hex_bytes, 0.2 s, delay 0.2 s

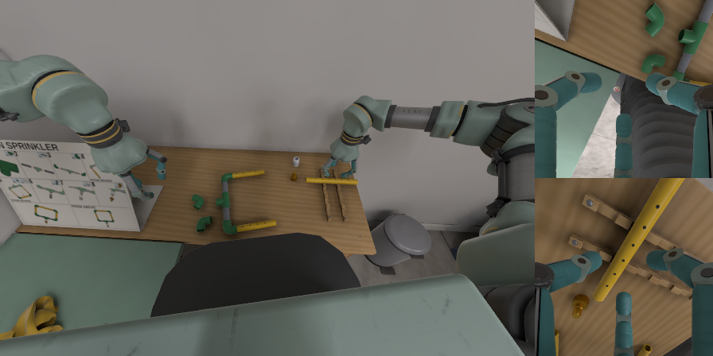R 253 517 427, 0 100 1, -7 0 -100, 50, tips 0 -33 146, 29 16 146, -29 17 147. L -304 373 264, 0 100 0, 63 0 77, 50, tips 0 33 146, 29 -16 147, -28 -16 146. Base. Head -7 53. Camera 602, 0 80 60, 100 0 0

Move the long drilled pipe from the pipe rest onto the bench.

8008008007FB7FA7F7A60800800800800800800800800800800800800800800800A69800800800800800800800800800800800800800800
